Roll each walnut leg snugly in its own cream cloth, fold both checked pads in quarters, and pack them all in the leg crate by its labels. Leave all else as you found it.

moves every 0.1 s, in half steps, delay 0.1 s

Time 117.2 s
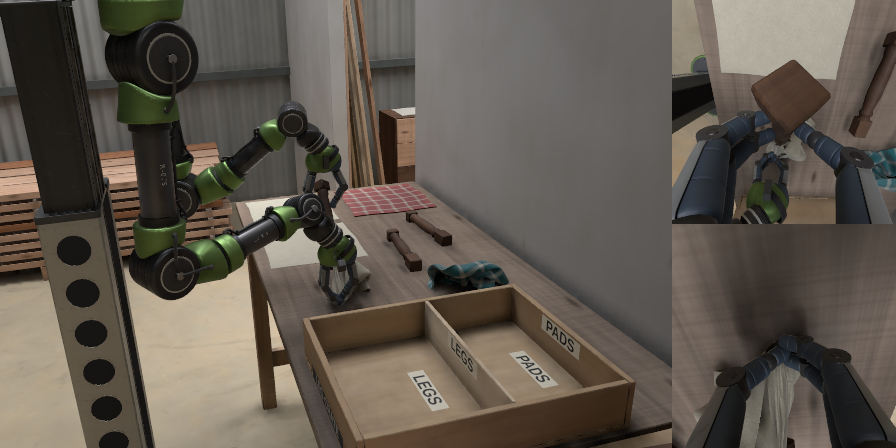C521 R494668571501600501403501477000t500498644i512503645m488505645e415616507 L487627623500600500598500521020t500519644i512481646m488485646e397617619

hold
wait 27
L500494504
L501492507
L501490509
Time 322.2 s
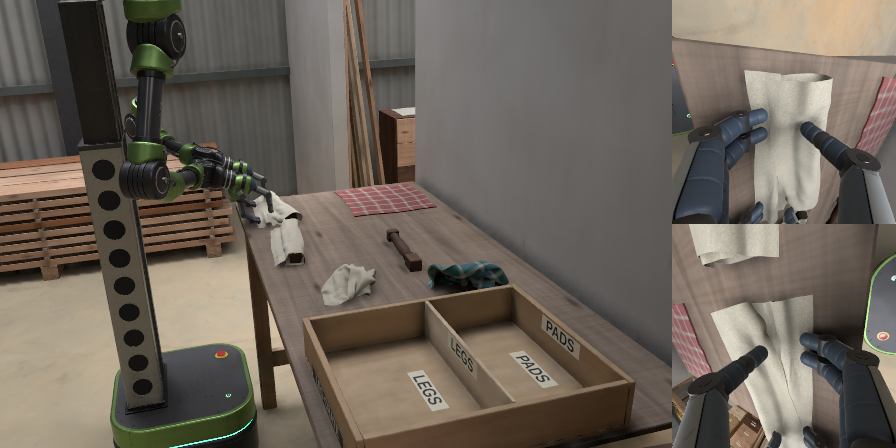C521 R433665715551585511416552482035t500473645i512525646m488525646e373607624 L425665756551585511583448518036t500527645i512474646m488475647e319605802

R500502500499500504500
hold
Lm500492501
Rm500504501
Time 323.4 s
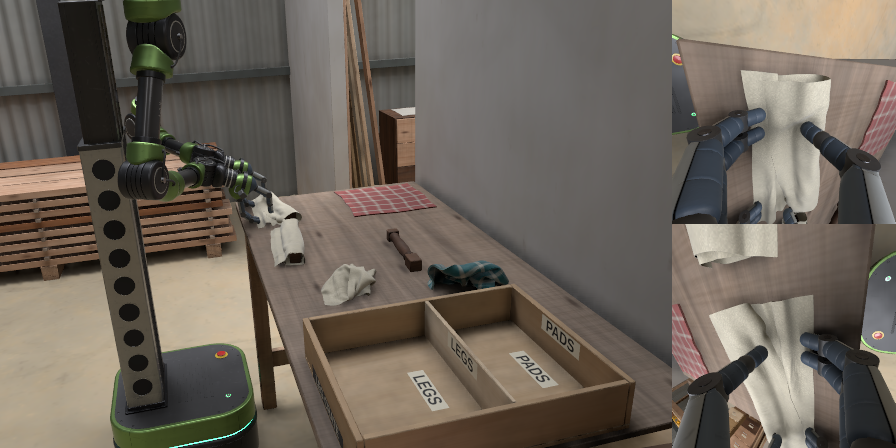C521 R433665716549587511415550482035t500473645i512526646m488526646e372607624 L424664756548587512585451521039t500527645i512471647m488471647e319606801

L497502501494496526500i500497500
L500504500494496526500t500499500i500501500m500499500
L502504501494496526500t500495499i500507498m500506498
Rm500504501 L502506501492496525500t500490497i500512497m500510497
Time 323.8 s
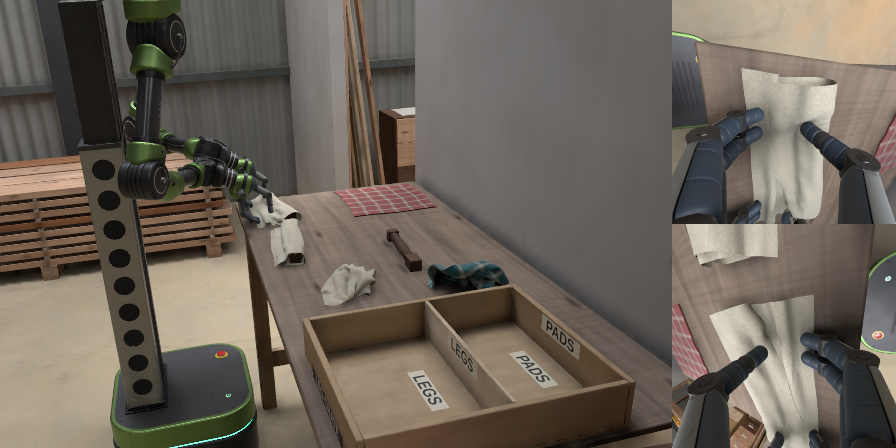C521 R433665716549587511415550482036t500473645i512526647m488526647e372607624 L424665757535593510590463525040t500527645i512470648m488469647e319607797

L502506501492496525500t500489497i500512497m500511498
L502508501492498525500t500505502i500498501m500500501
L504508501492498525500
L504508500494498521500t500510502i500494501
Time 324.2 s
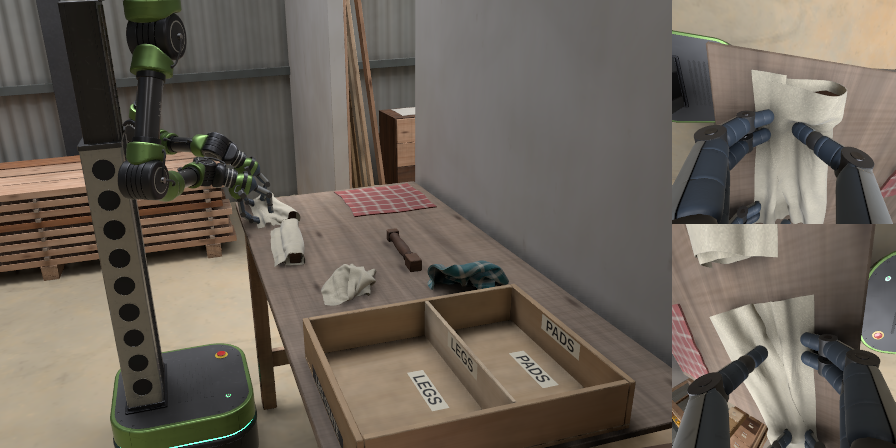C521 R433665716549587511415550482036t500473645i512526647m488526647e372607624 L423666757521598506593478528022t500518643i512480645m488478645e320609790

L502506501496498516500t500505501
L502504501498500510500i500498500
Lt500502500
L500502500499500502500t500502500
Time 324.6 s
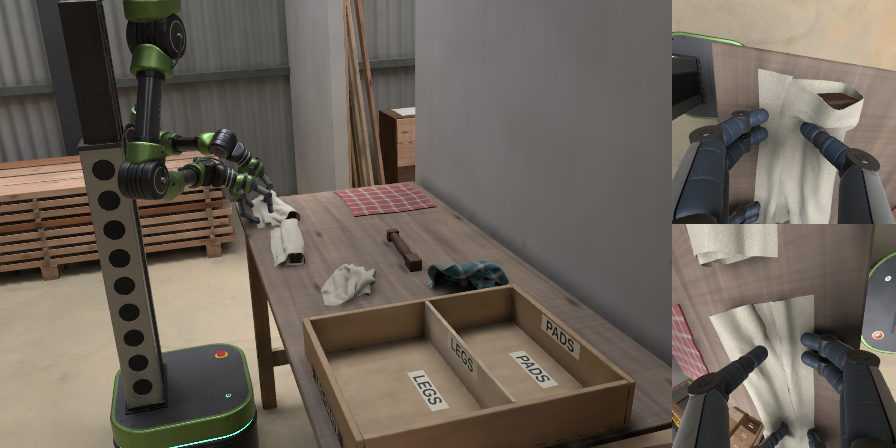C521 R433665716549587511415550482036t500473645i512526647m488526647e372607624 L424667757511599504595488529035t500527646i512475646m488475647e323611786

Ri500504501 Lm500498500
hold
hold
Lt500510500i500490500m500488500
L502502501t500521500i500478500m500477500
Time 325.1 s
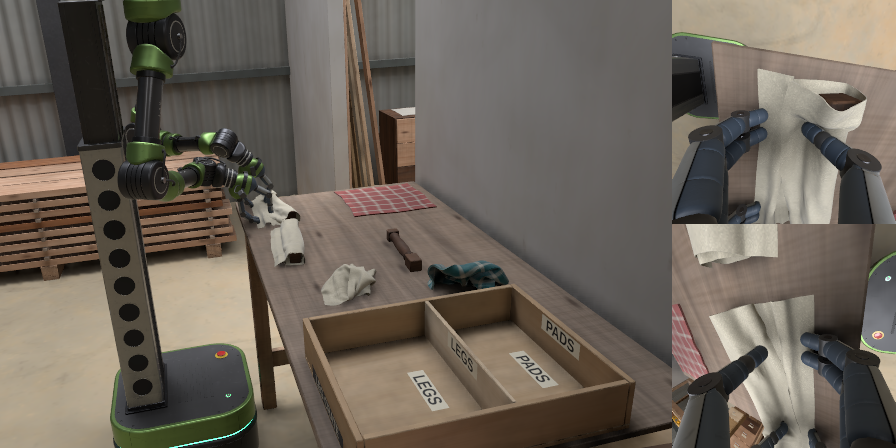C521 R433665716549587511415550482036t500473645i512526647m488526647e372607624 L424667757510599503595489529037t500528645i512474646m488474646e323611786

Lt500532498i500467498m500467498
L499504502t500536496i500461496m500461496
Lt500516499i500466495m500467495
L497504501t500504500i500476495m500477495
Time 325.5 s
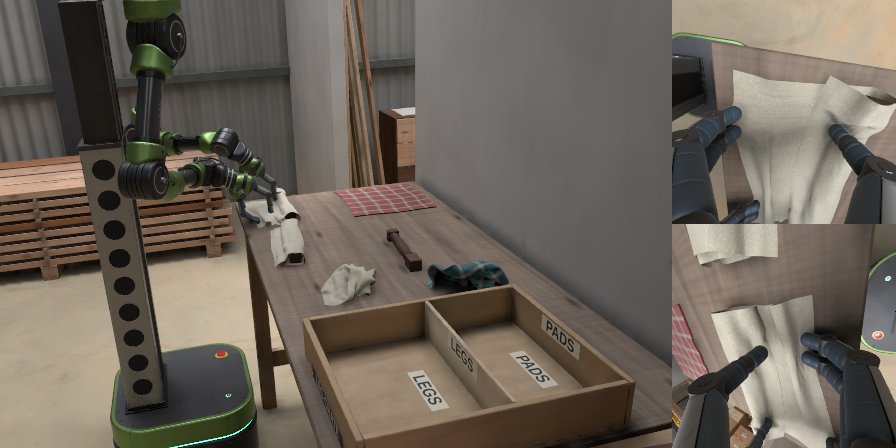C521 R433665716549587511415550482036t500473645i512526647m488526647e372607624 L424666757510599503595490529106t500563644i512441645m488439645e323611785

Lt500496501i500493499m500492498
Ri500503501m500503501 Lt500495501i500508503m500510503
L500500500i500515505m500516505
Li500513504m500514504
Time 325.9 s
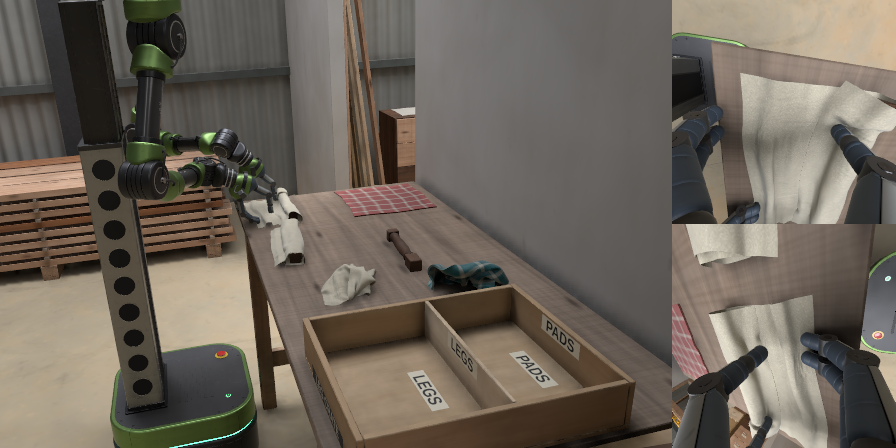C521 R433665716549587511415550482036t500473645i512526647m488526647e372607624 L424667757510599503595490529114t500561645i512430644m488430643e323611786

L502502501i500513503m500513504
Li500514502m500514503
Li500515502m500515503
Li500516503m500517503
L509500504i500517503m500518503
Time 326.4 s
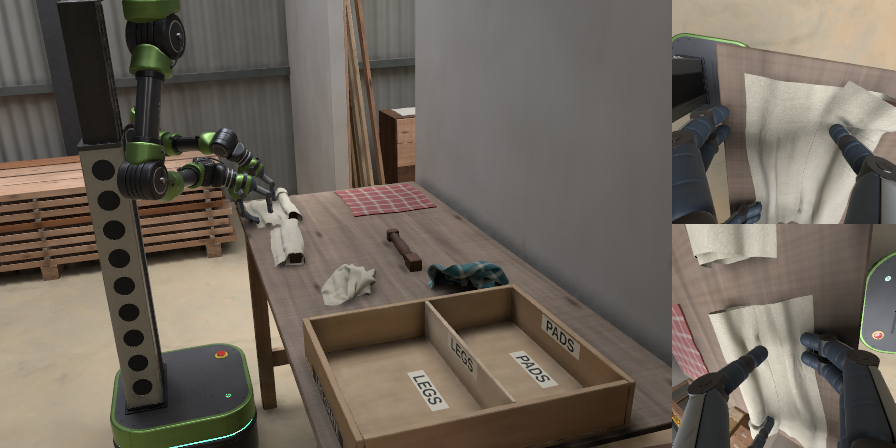C521 R433665715549587511415550482036t500473645i512526647m488526647e372607624 L423667756509600503595491529109t500560645i512434645m488434645e323611786

Li500518503m500519503
L514500503i500520503m500521503
Li500521502m500522502
Ri500503501 L516500504i500522502m500524502
Li500524502m500526502
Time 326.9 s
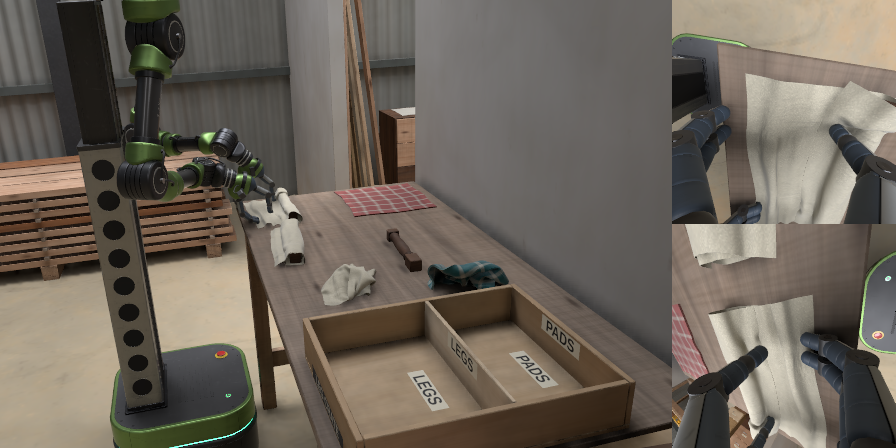C521 R432665715549587511415550482036t500473645i512526647m488526647e372607624 L423667756508600503595491529108t500560645i512435645m488434645e323611785

L517498505i500525502m500527502
L519498506i500526502m500528502
L521498506i500528502m500530502
Li500529502m500531502
L524498505i500531502m500533502
L526498506i500532502m500534501
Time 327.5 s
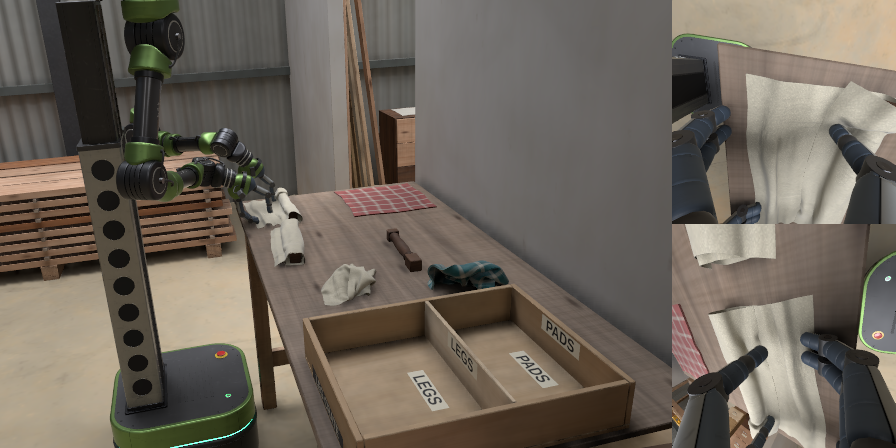C521 R432665715549586511415550482036t500473645i512526647m488526647e372607624 L423667756508600503595492529108t500560645i512435645m488434645e324611785

Li500533502m500536501
L527496507i500535501m500538501
Rm500502500 Li500536502m500539501
L529496507i500538501m500541500
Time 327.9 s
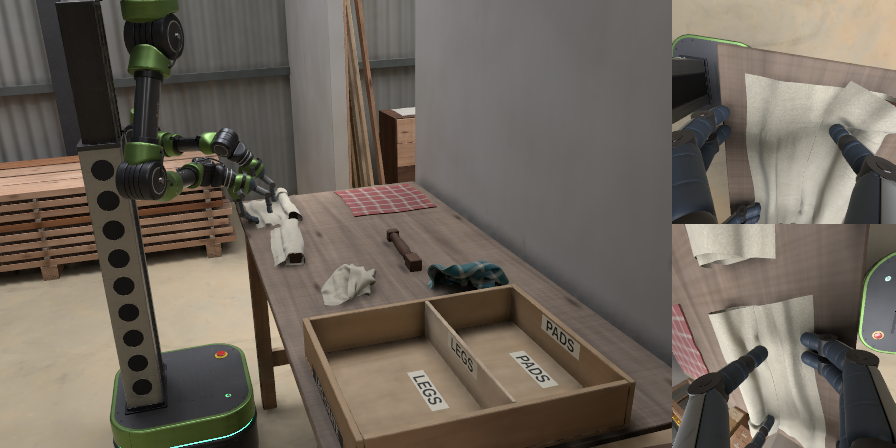C521 R432665715549586511415550482036t500473645i512526647m488526647e372607624 L423667756507600503595492529109t500560645i512434645m488434645e324611784

Li500539501m500543500
L529496507i500541501m500544500
L531494508i500543500m500546499
Li500544500m500547499
Li500545499m500548499
Ri500502500 Li500547499m500549499
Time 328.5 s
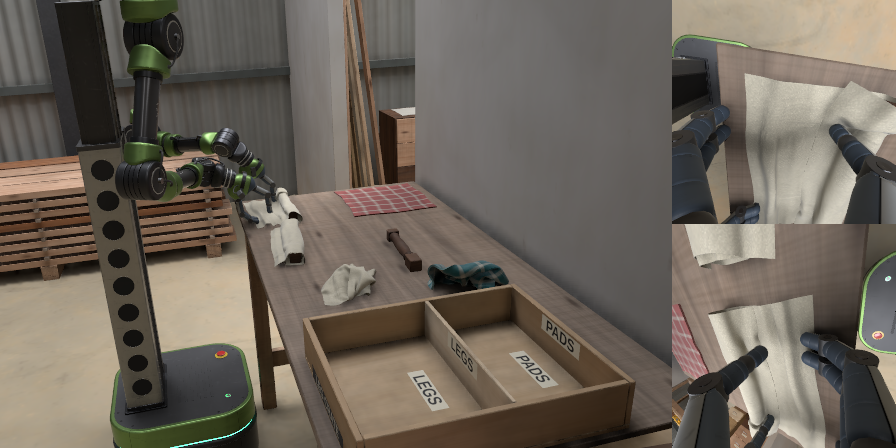C521 R432665715549586511415550482036t500473645i512526647m488527647e372607625 L423667757507600503595493529109t500560645i512434645m488433645e324612784

Rm500501500 Li500548498m500550498
Li500549498m500551498
Li500550498
hold
L531494508i500551498
R506504502 L527494507m500551498
L521494506
L516494504i500550498m500551498
L512494503
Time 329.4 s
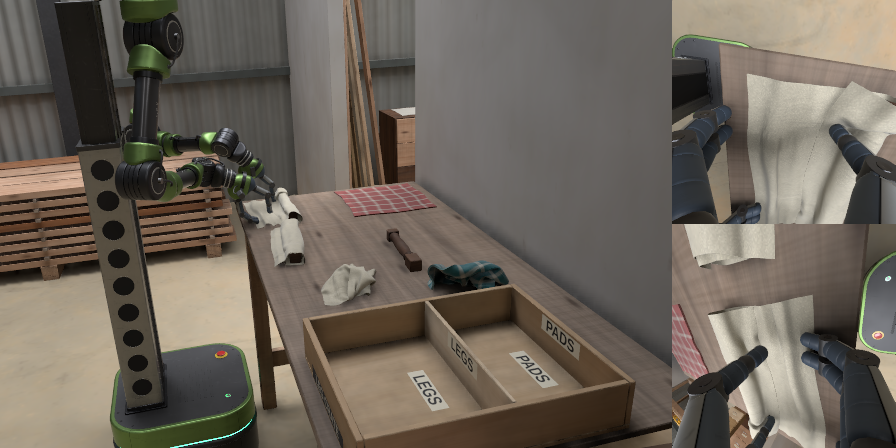C521 R432665715549586511415550482036t500473645i512526646m488526646e372607625 L422667756507600503595493529106t500560645i512437646m488436646e324612784

Rm500501501 L512494503
L514492503
L516486504
L519478506
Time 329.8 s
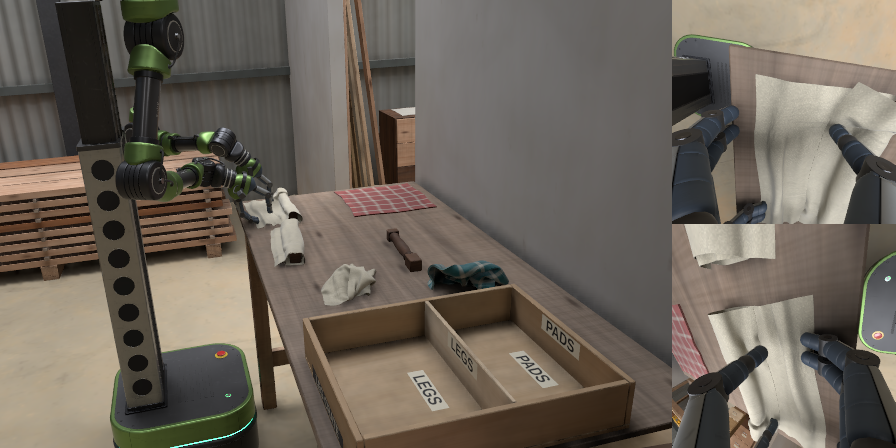C521 R432665715549587511415550482036t500473645i512526646m488526647e372607625 L420667756507600502595493529099t500560645i512444648m488443647e323611786

L521474506i500540496m500541496
L521470506i500538496m500540496
Li500489501m500489501
L498494499i500467502m500467502
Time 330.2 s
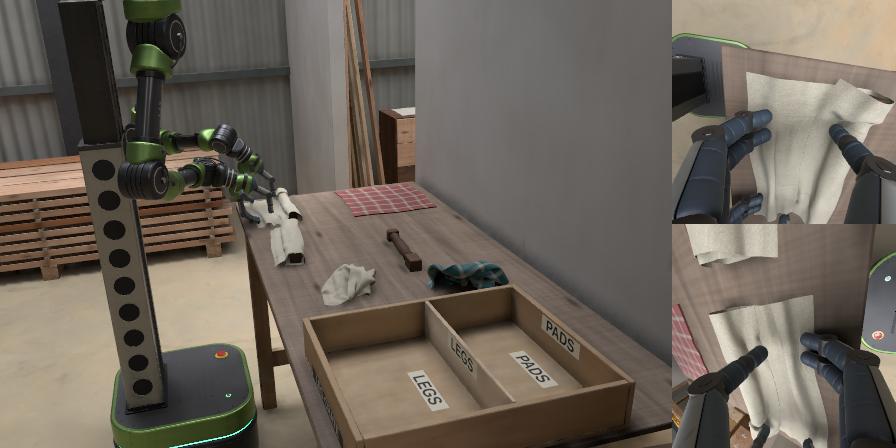C521 R433665716549587510415550482035t500473645i512526646m488525647e372607625 L423663757510599503595490529062t500560645i512480645m488480645e323611786

Li500466501m500466501
Lm500479499
Ri500503501 Li500490499m500490499
hold
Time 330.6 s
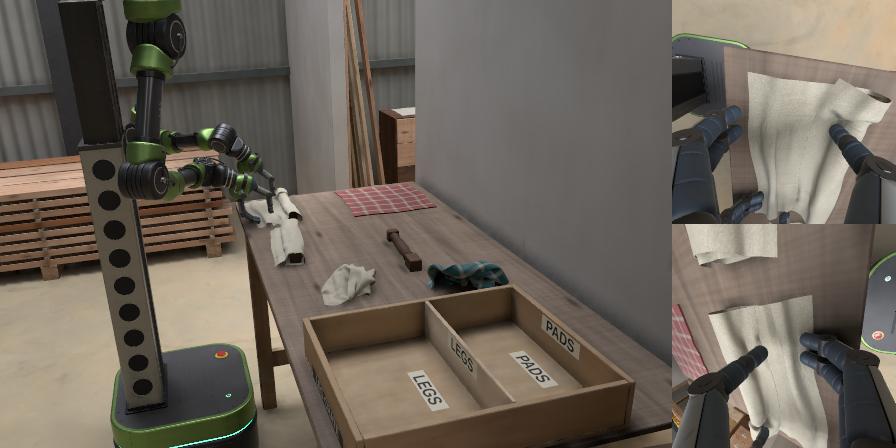C521 R433665715549587511415550482035t500473645i512525646m488525647e372607624 L423663756510599503595489529098t500560645i512445647m488445647e323611786

Rm500503500
Rm500504500
Lt500491501i500508500m500508500
R498502499499500502500m500504501 Lt500487501i500511500m500511500
R498502499499498504500i500504501 Lt500488500i500511500m500511500
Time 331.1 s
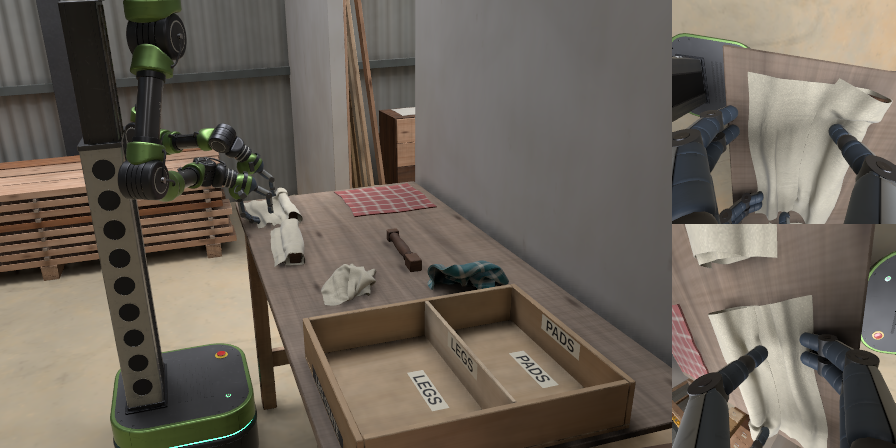C521 R433665715549587510415550482035t500473645i512525646m488526646e372607624 L423663756510599503595489529097t500558645i512444647m488444647e323611786

R498502499500498506500 L498500499499500502500t500489500i500511500m500511500
R498504499499498508500 Lt500489500i500511500m500512500
R496504499497498512500 L496500499499500504500t500488500i500511500m500512500
R496504499497496514500 Lt500488500i500512500m500512500
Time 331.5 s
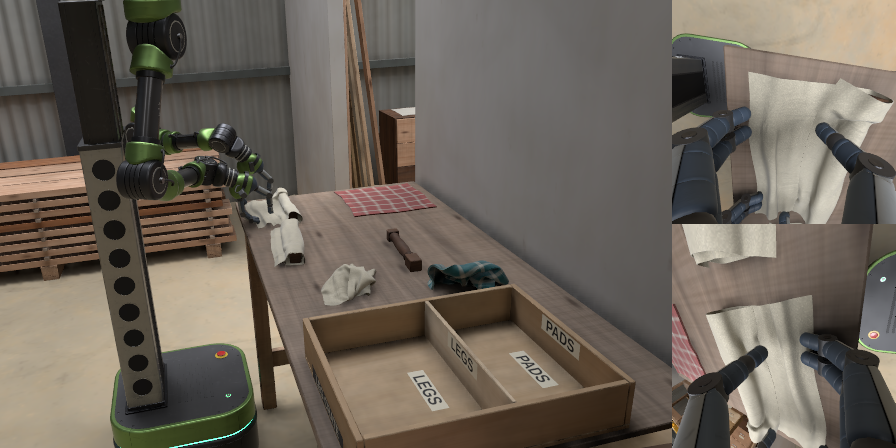C521 R433665715546588510414547481035t500473645i512525646m488526646e371607624 L423663756510599503595490529067t500542646i512458647m488458647e323611786

R496504499496496516500 L496500499499500504500t500489500i500512500m500512500
R496504499496496516500i500505502 L496500499t500497499i500502499m500502499
R497504501496496516500 L496500499499500504500t500492498i500506499m500506499
R497504501495496517500m500505502 L496500499499500504500t500498500i500502500m500502500
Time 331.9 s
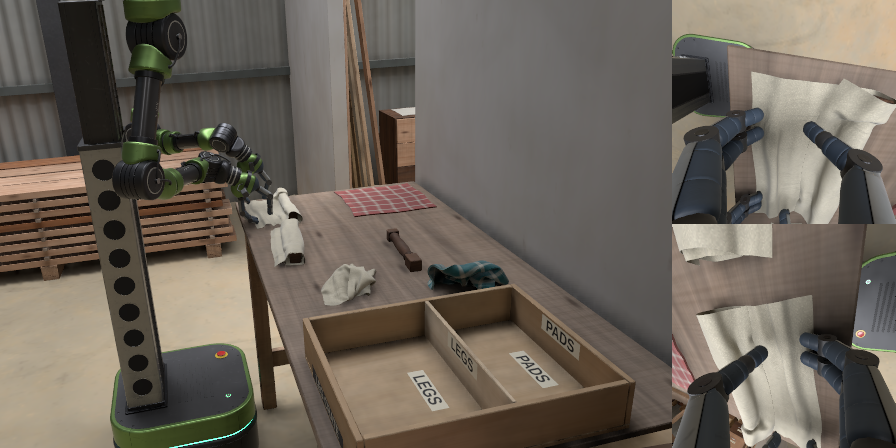C521 R432665715538592509411539478035t500473645i512525646m488525646e368607626 L422663756508600502595492529043t500530646i512470647m488471647e323611786

R499506502495496517500 L496500499499500504500t500493499i500506499m500506499
R500506500495498517500i500506501 L496500499499500504500t500500501i500502500m500502500
R500506500496498516500m500505501 L496502499499500504500t500497500i500503500m500503500
R498506499496498516500 Lt500502501i500500501m500499501
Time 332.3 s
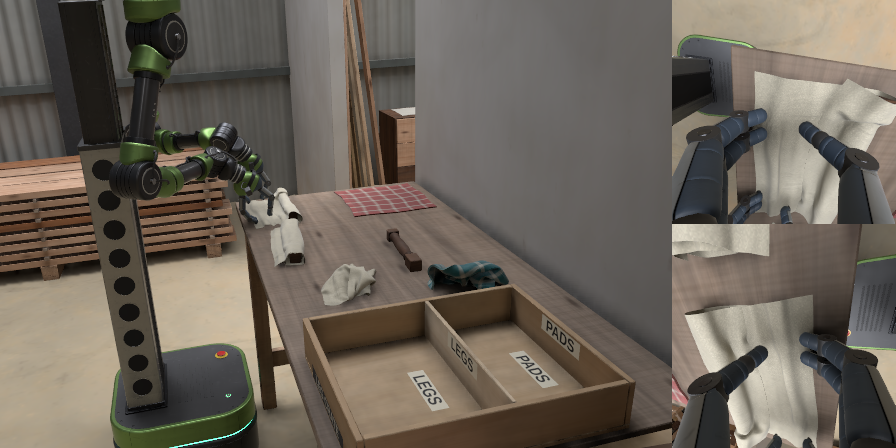C521 R432666715529595507408530476035t500473645i512525647m488525647e365608628 L422663756506600501595494529034t500525645i512474646m488475646e323611786

R498506499496498516500 L498502499500500504500t500502500
R500506500495498517500 L498502499
R500506500495498517500 L499502497499500504500
R500506500495498517500 L496504499499500504500
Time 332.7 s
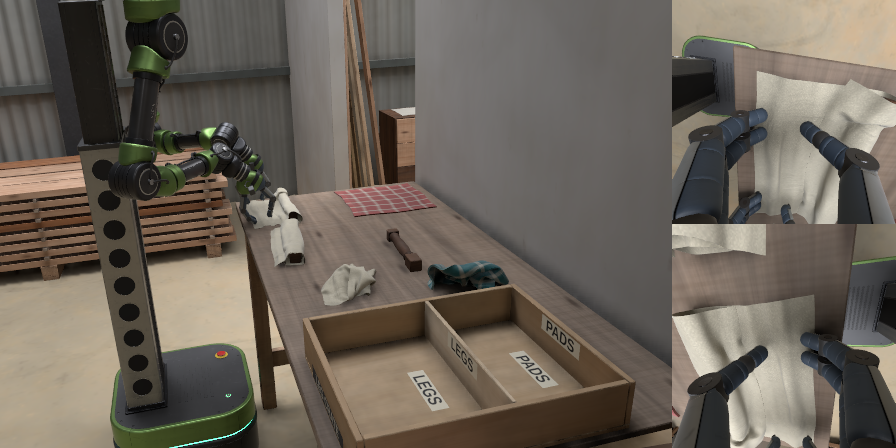C521 R432666715520598505406520474036t500473645i512526647m488526647e364609632 L421663756503600501596496529036t500527645i512474647m488474647e324611785

R500506500496496516500 L496506499499500504500
R500506500496496516500 L496508499
R502506501496498516500 L498512499499500502500
R500506500497498514500 L498514499499500502500
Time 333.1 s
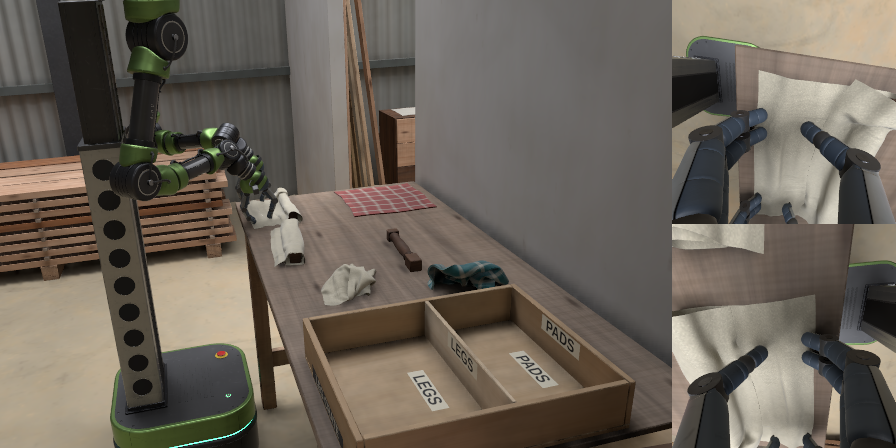C521 R432667715510599503405510472037t500473645i512527647m488527647e363610636 L421664755501600501596498529036t500527645i512474647m488474647e324611785

R500506500497498512500i500503500 L500514500
R501504498496498509500i500502500m500502500 L498512499
R501504498497498507500 L498508499
Ri500500501m500501500 L498506499
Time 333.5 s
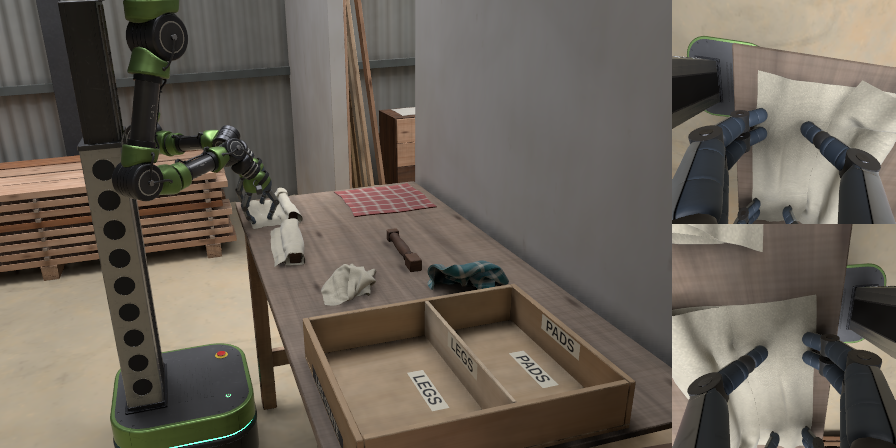C521 R432667715502600501404503471038t500473645i512529647m488528647e363611640 L421667755501600500596499529036t500527645i512474647m488474647e325612784

R500502500499500502500
hold
Ri500499500m500499500
Rm500498500
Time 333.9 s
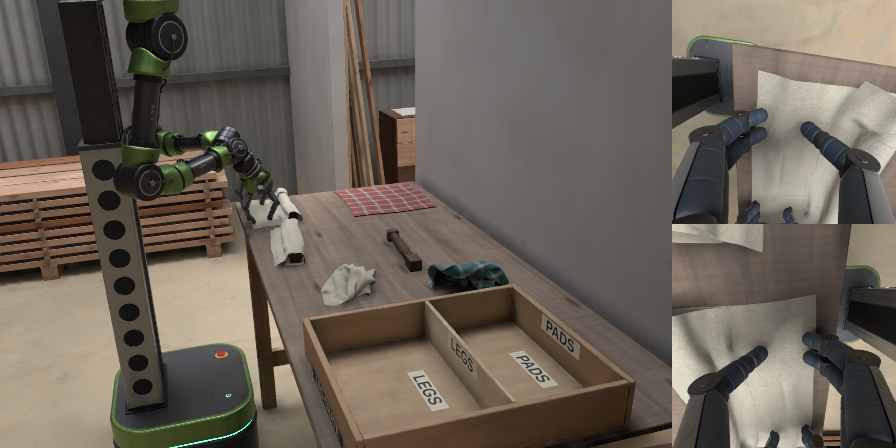C521 R432667715500600500404500471037t500473645i512528647m488527647e363612641 L421667755500600500596500529036t500527645i512474647m488474647e325612784

Ri500499500
R500502500i500499500
Rm500499500
Ri500498500m500499500
L500502500i500500499
hold
Rm500499500 L500504500
hold
Li500500501m500499500
Ri500499500
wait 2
R500502500t500504501i500494500m500495500 Lt500495500i500505500m500504500
L501504498500500500500
Rt500505500i500495500m500495500 Lm500504500
Rt500506500i500495500m500495500 Lt500496500i500504500m500504500
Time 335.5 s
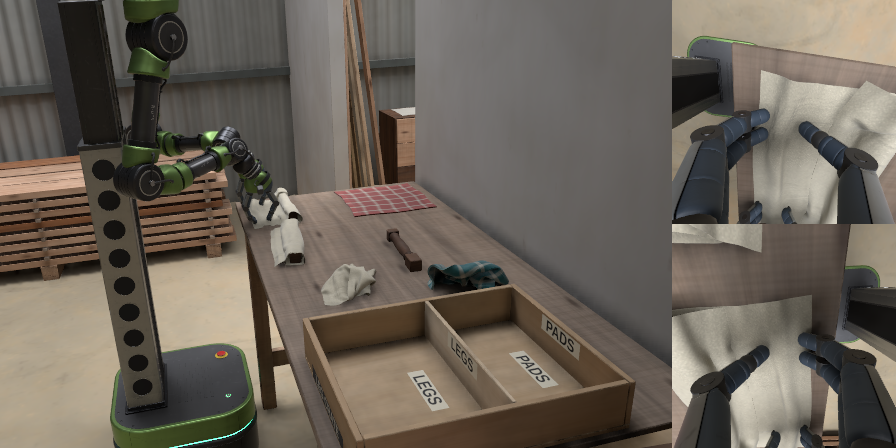C521 R432667715500600500404500471030t500476646i512522647m488523647e363612641 L421668755500600500596500529030t500524645i512477646m488476646e325612784

Rt500506500i500495500m500495500 Lt500496500i500504500m500504500
Rt500506500i500495500m500495500 Lt500496500i500504500m500504500
R499504502t500506500i500495500m500495500 Lt500496500i500504500m500504500
Rt500506500i500495500m500495500 Lt500496500i500504500m500504500
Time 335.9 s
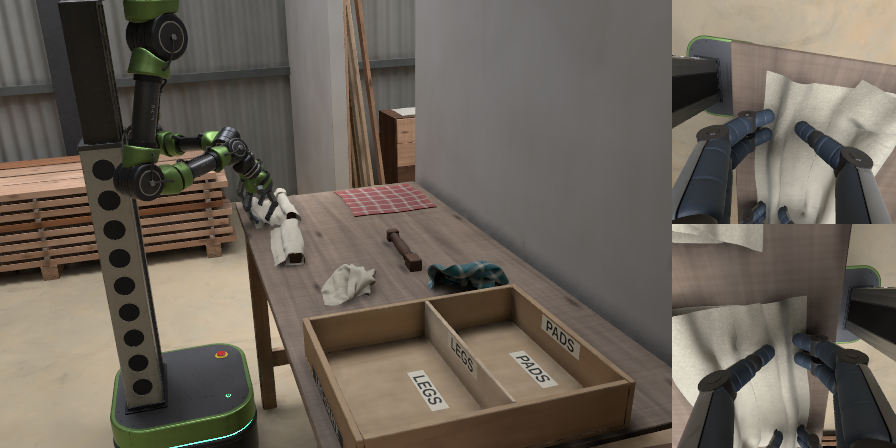C521 R432667715501600500404501471018t500482646i512517647m488517647e363612641 L421668755500600500596499529022t500520645i512482646m488481646e325612784

R500502500t500506500i500495500m500495500 Lt500496501i500504501m500504501
Rt500506500i500495500m500495500 Lt500496501i500504501m500504501
Rt500506500i500495500m500495500 Lt500496500i500504500m500504500
Rt500506500i500495500m500495500 Lt500494500i500505500m500505500
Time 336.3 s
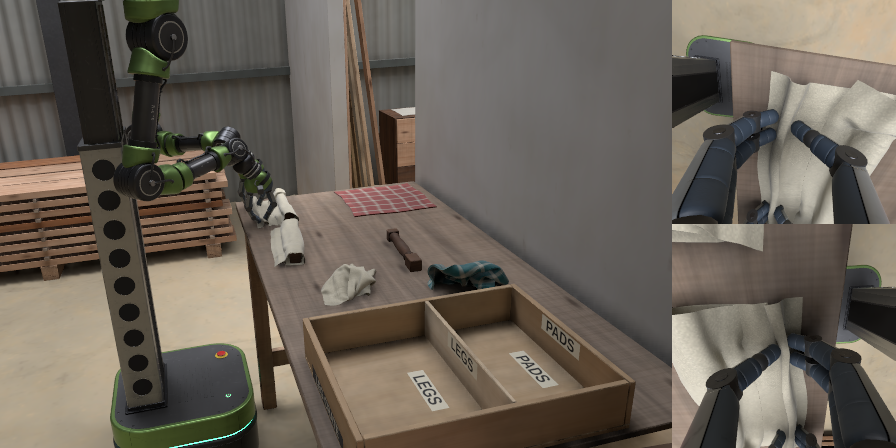C521 R432667716501600500404501471006t500489646i512511647m488512647e363612641 L421667755501600500596499529013t500516646i512486647m488485647e325612784

Rt500506500i500495500m500495500 Lt500494500i500505500m500505500
R498504499t500506500i500495500m500495500 Lt500495500i500505500m500505500
Rt500502500i500494500m500495500 Lt500495500i500505500m500505500
R498504499t500501499i500493499m500494499 Lt500495500i500505500m500505500
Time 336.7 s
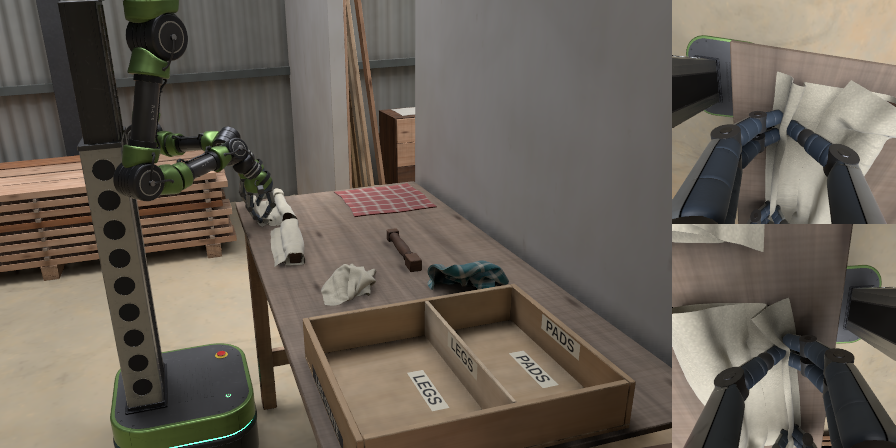C521 R432667716501600500404501471000t500494646i512507647m488507647e363612641 L421667755501600500596499529001t500509645i512492647m488491647e325612784

R498504499t500504499i500497499m500497499 Lt500495500i500505500m500505500
R500502500t500508497i500495498m500496498 Lt500499500i500505500m500506500
R500502500t500511496i500494497m500494497 Lt500500499i500506499m500507499
Lt500495498i500504498m500504498
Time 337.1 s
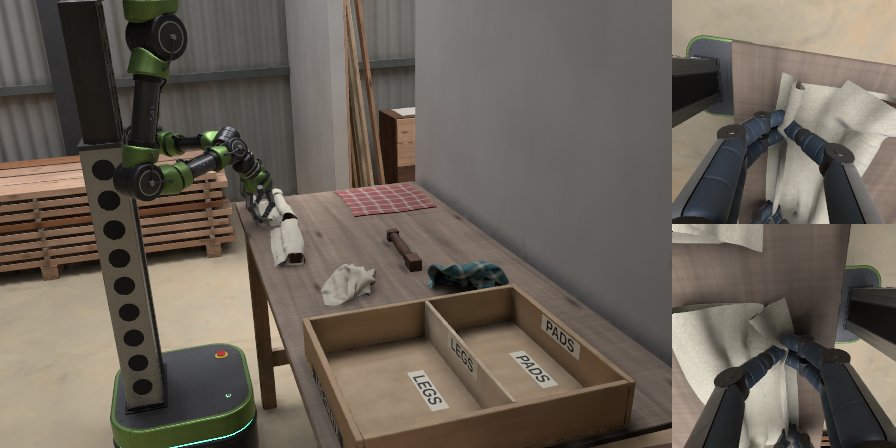C521 R432667715501600500404501471000t500493647i512506648m488506648e363612641 L421667755501600500596499529000t500507646i512495648m488494648e325612784

L500504500t500490496i500506497m500506497
Lt500489496
hold
R497504501
hold
R499502502 L499504497
R499502502
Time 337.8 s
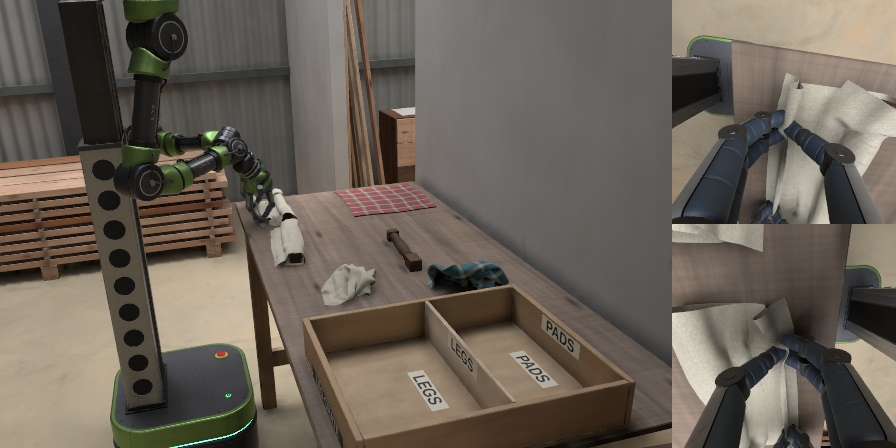C521 R432667716501600500404501471000t500494647i512506648m488506647e363612641 L421667755500600500596500529000t500507646i512496647m488495647e325612784

R499502504
L499502497
L500504496
hold
R499502502
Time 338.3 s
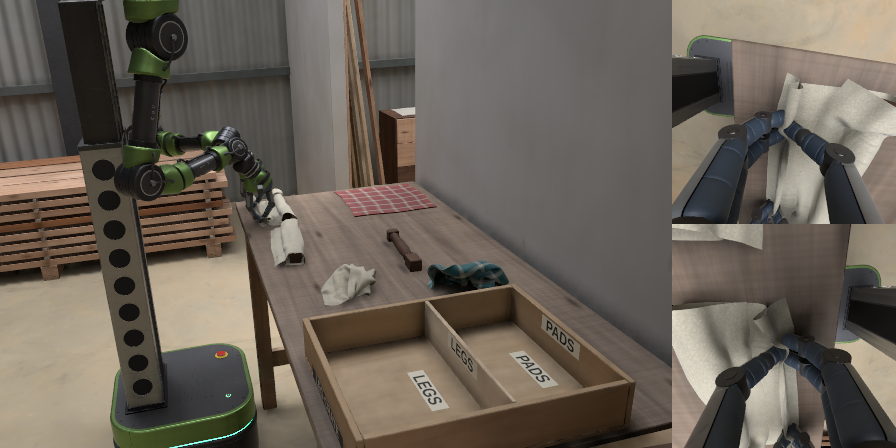C521 R432667716501600500404501471000t500494647i512506648m488506647e364612641 L421667755500600500596500529000t500507646i512495647m488495647e325612784

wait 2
R499500502 L500500500
R499498502499500502500 L500498500499500502500
R501494503 L503494499
R501488503499500504500 L504490500499500502500
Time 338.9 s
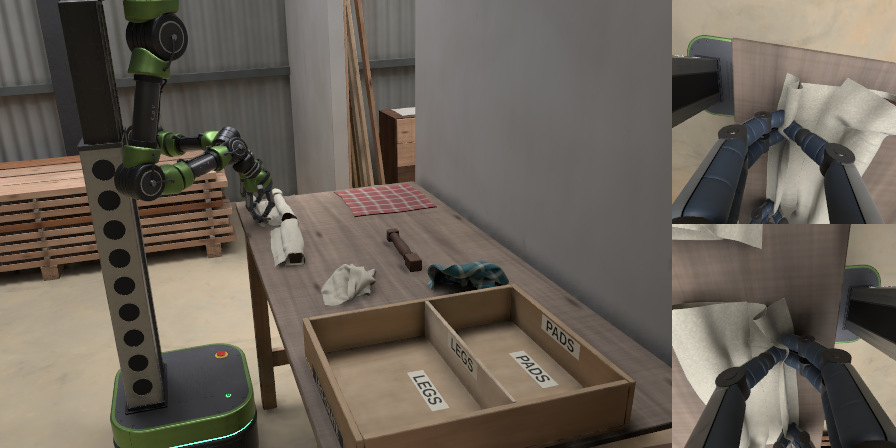C521 R431667716500600500404500471000t500494647i512506648m488506647e364612641 L421667754500600500596500529000t500507646i512495647m488495647e325612784

R503484503 L504484500499500504500
R503480503500500504500 L506480500
R507478503500500506500 L508478501498502506500
R509476504497502507500 L509476504499502508500
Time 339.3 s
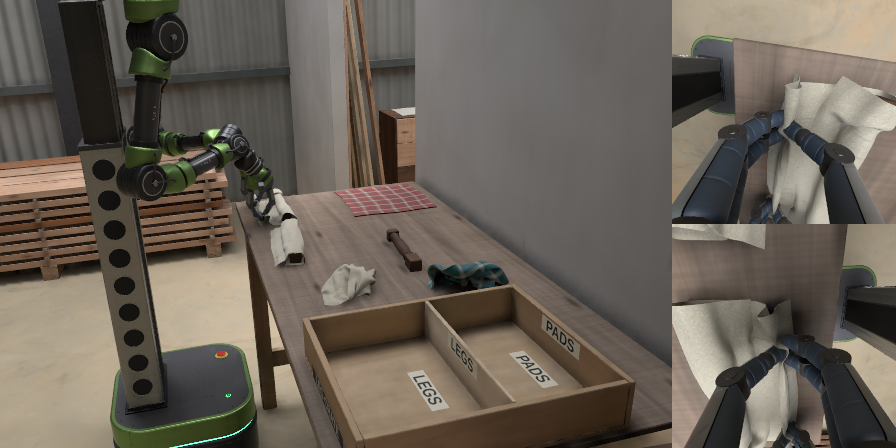C521 R432665717498600500404498471000t500494647i512506648m488506647e364612643 L422665754498600499596502529000t500507646i512495647m488494647e327612783

R513476505497502507500 L514476503499502508500
R515476506497502507500 L516476504497502507500
R516478504497502507500 L516476504497502507500
R517478505497502507500 L516478504497502507500
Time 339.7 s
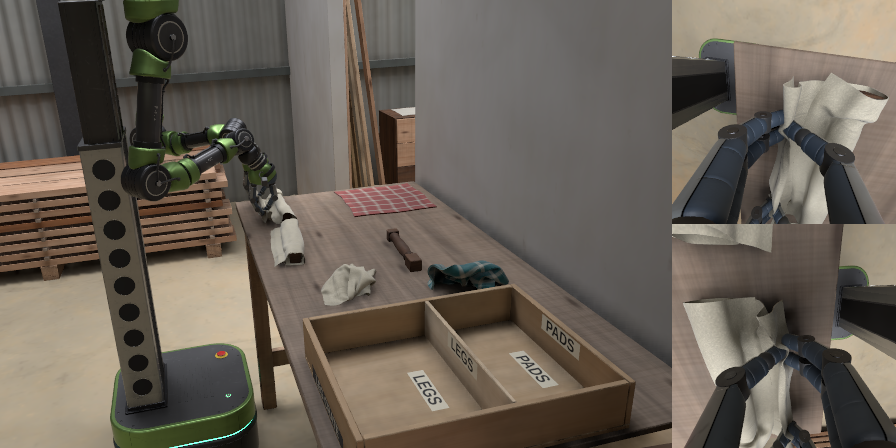C521 R434661717494600498404494472000t500494647i512506648m488506647e366614647 L424661755494600498596506528000t500507646i512495647m488494647e330614781

R517480505497502507500 L518480503499502508500
R519480506499502508500 L520482504499502508500
R519482506499502508500 L522482504499502508500
R521482506499502508500 L521482506497502507500
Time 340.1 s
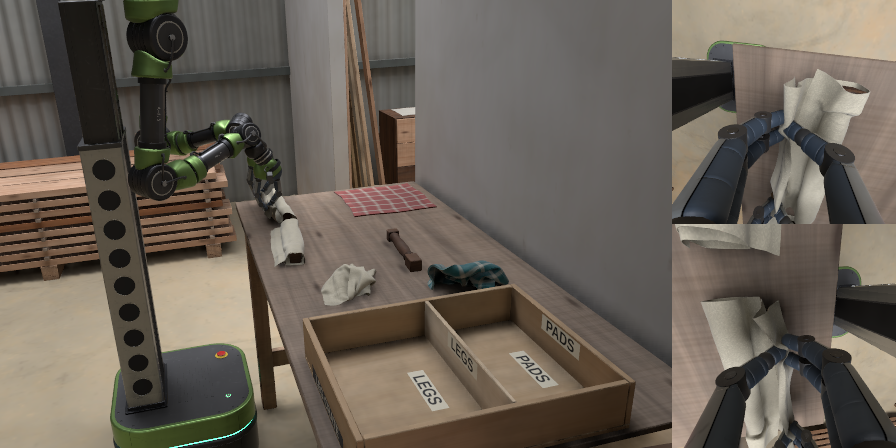C521 R437658718490599497404489473000t500494647i512506648m488506647e369615652 L427658756489599497596511527000t500507646i512495647m488494647e335615778

R522484504497502507500 L521482506497502507500
R521482506497500507500 L521482506497502507500
R519482506497500507500 L519480506499500508500
R517480505498500506500 L517480505500500506500
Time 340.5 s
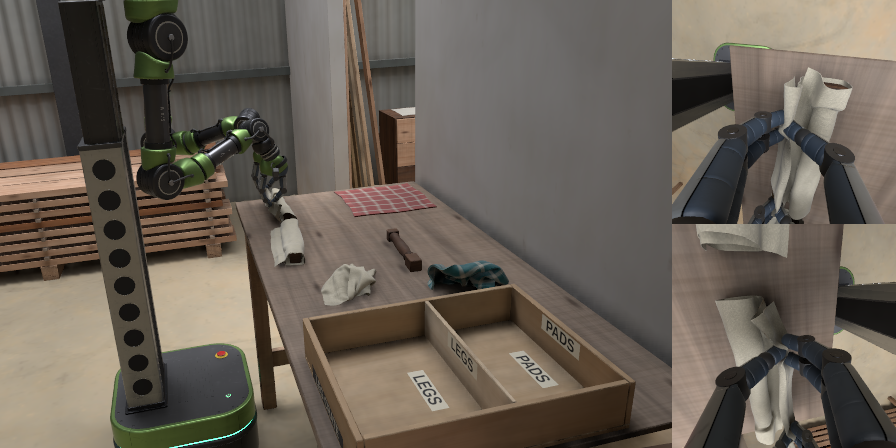C521 R441655719485599496405484474000t500494647i512506648m488506647e373616657 L431655757485599496595516526000t500507646i512495647m488494647e341616775

R517478505498500506500 L517480505500500506500
R516478504497500507500 L516478502497500507500
R517478505499500508500 L517478505497500507500
R517480505499500508500 L517480505497500507500
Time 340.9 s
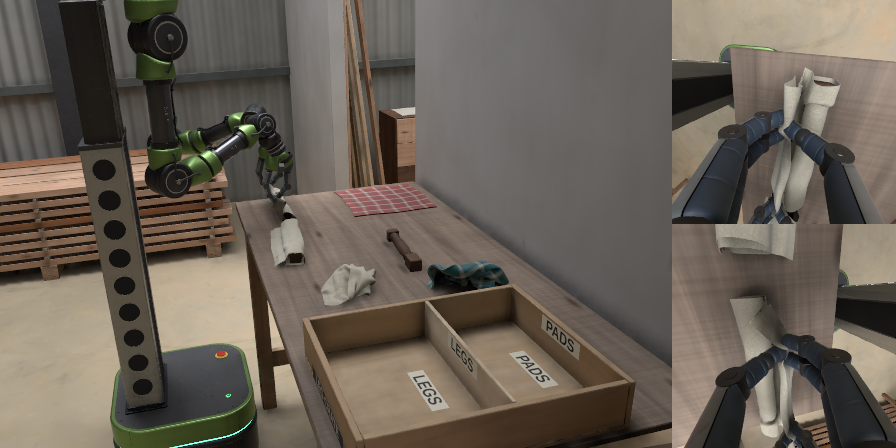C521 R444652720481598495405480474000t500494647i512506648m488506647e377617661 L434652757481598495595520526000t500507646i512495647m488494647e347617773

R517482505499500508500 L517484505499500508500
R517484505498500506500 L517486505500500506500
R516488504498500506500 L516488504500500506500
R512492503498500506500 L514490503
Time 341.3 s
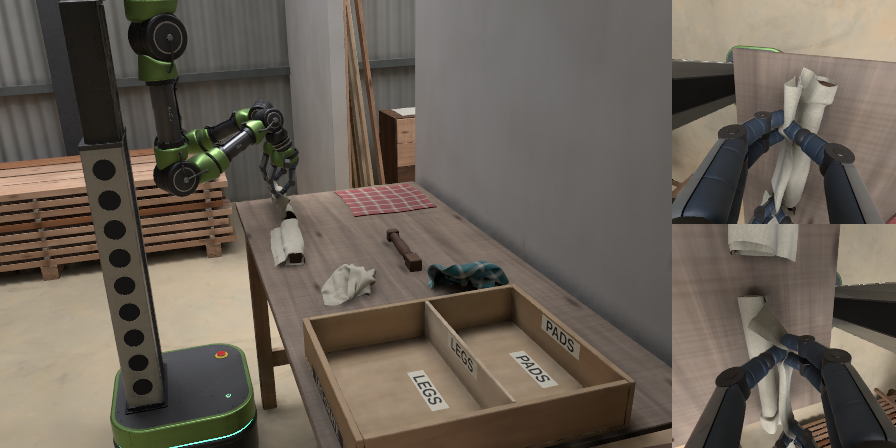C521 R447649721476597494406476474000t500494647i512506648m488506647e382617666 L437649758476597494594525525000t500507646i512495647m488494647e353617772

R510494502 L510492502499500504500
R507494503 L506494500
L504496501499500502500
L500498500
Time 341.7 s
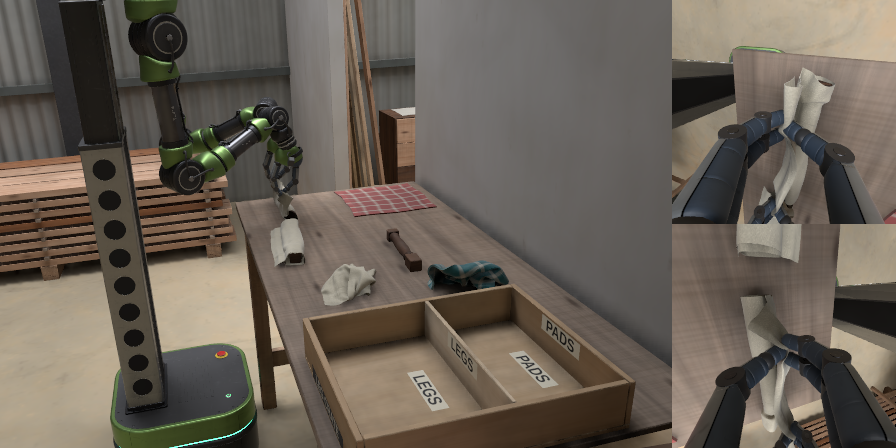C521 R449648722474596493407473475000t500494647i512506648m488506647e385617668 L439647759474596493593527525000t500507646i512495647m488494647e356617771

hold
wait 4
L496500499
hold
hold
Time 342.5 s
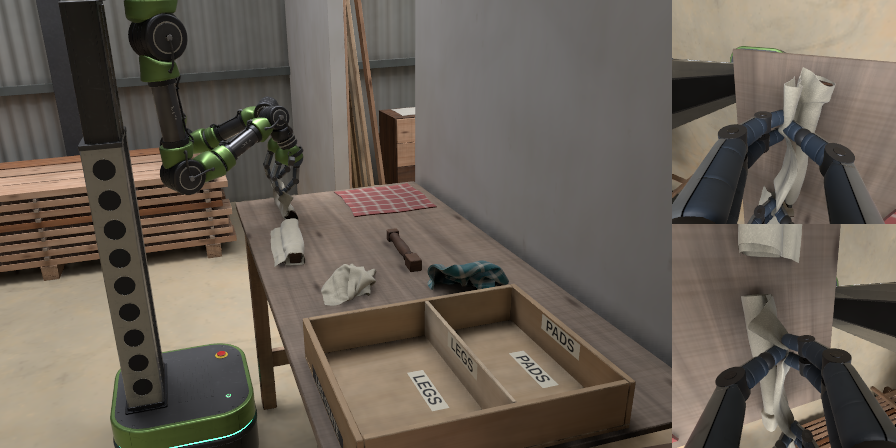C521 R449647722474596493407473475000t500494647i512506648m488506647e385617668 L439647759473596493593527525000t500507646i512495647m488494647e357617771

L498498499
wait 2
R502498501499500502500 L502498501
R504496500 L504496501499500502500
R510496502499500504500 L509496504499500504500
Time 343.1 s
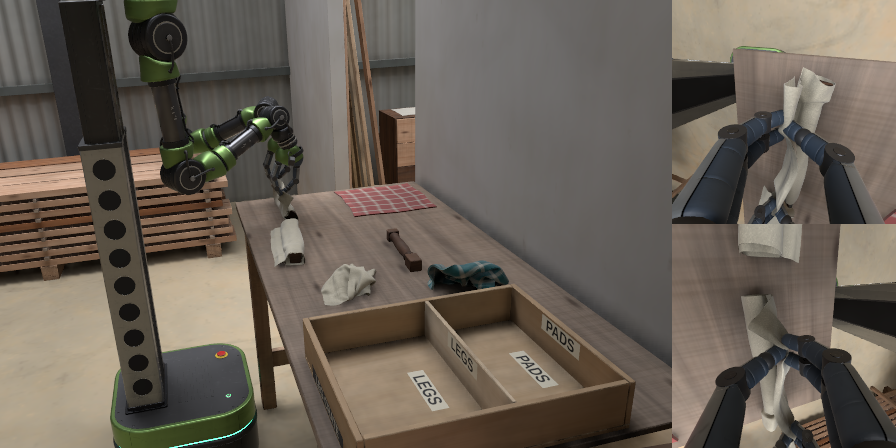C521 R450647722473596493407472475000t500494647i512506648m488506647e385617669 L439647759473596493593527525000t500507646i512495647m488494647e357617771

R514496503500500504500 L516496504499500504500
R519496506500500506500 L521496506498500506500
R524496505499500508500 L524496505499500508500
R526500506497500507500 L524500505499500508500
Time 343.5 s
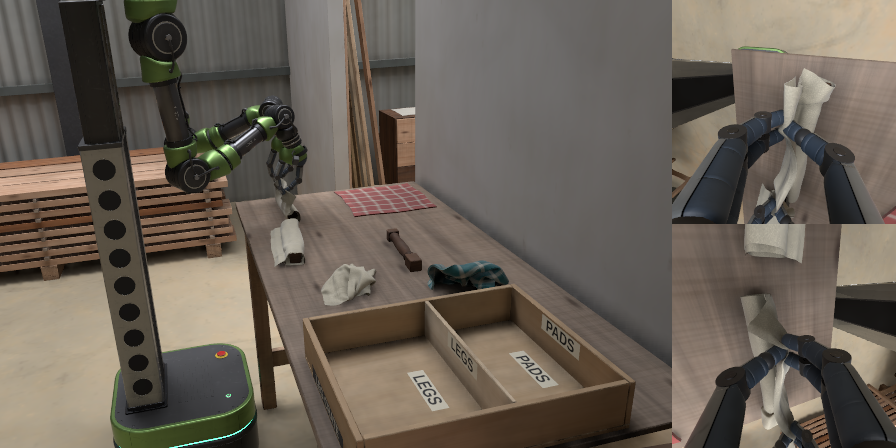C521 R452647722471595492408470475000t500494647i512506648m488506647e388616671 L442647760471595492592530525000t500507646i512495647m488494647e361616771

R526504506497500507500 L524502505499500508500
R523508507497500507500 L523508507497500507500
R523512507499500508500 L523514507497500507500
R521516506500500506500 L523518507498500506500
